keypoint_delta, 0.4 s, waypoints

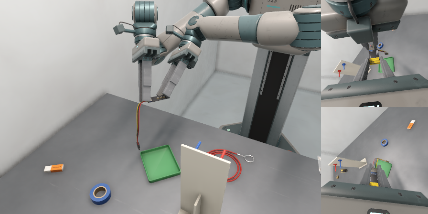R -68 424 591, -4 77 -64, -41 57 71, 21. L -9 434 625, -48 53 -70, -41 58 71, 39. Camera 664, -3 62 79, 100 5 0

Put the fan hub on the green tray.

R502500501505490487491510511 L501499501504495494496508507
